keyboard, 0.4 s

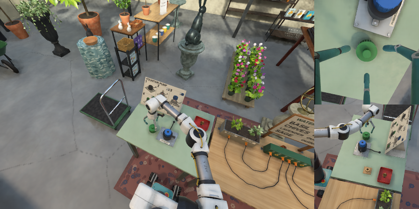R -34 999 518, 0 100 0, -64 0 -77, 90, tips 0 -51 200, 45 26 199, -44 26 199. Base. Camera 1106, 0 81 59, 100 0 0

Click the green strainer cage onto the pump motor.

> a2 f45 w3 i1 x5
